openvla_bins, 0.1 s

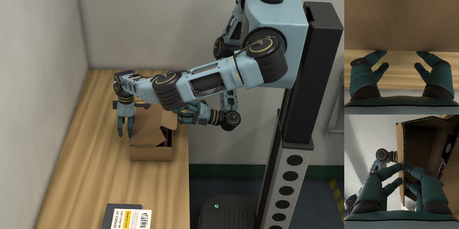R 11 -22 1464, -97 -21 -15, -26 75 61, 0, tips 18 -4 128, 19 8 130, -19 8 131, -19 -4 129. L -176 50 1502, -6 78 63, -2 63 -78, 60, tips 18 38 131, 19 -38 131, -19 -37 131, -19 38 131. Base. Camera 1045, 0 -78 -63

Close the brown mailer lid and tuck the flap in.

126 130 129 128 128 128 1 128 127 130 128 127 127 128 128 128 128 128 130 128 128 128 128 128 128 136 128 128 127 128 128 128 128 128 128 128 128 128 128 128 128
